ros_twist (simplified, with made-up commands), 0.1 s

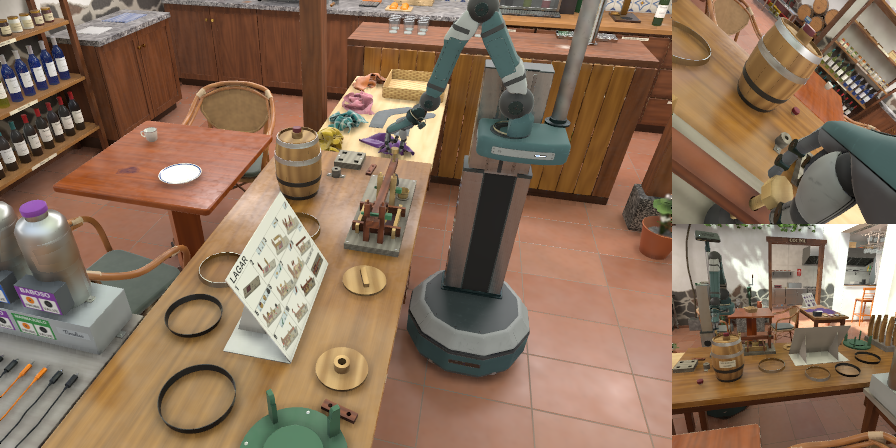R 43 -409 182, 0 0 -100, -8 -100 0, 10, tips 3 29 125, 26 64 126, 7 44 70. Base. Camera 1801 -206 1049, -79 -20 -57, -25 97 0

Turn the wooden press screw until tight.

twist: {linear: {x: 0.000, y: 0.000, z: 0.000}, angular: {x: 0.00, y: 0.00, z: 0.00}}
gripper: {position: 0.012}
thumb: {thumb_x: -0.026, thumb_y: -0.046, thumb_z: 0.004}
index: {index_x: 0.020, index_y: 0.046, index_z: 0.010}
middle: {middle_x: 0.000, middle_y: 0.000, middle_z: 0.000}
cmd_vel: {linear: {x: 0.000, y: 0.000}, angular: {z: 0.00}}
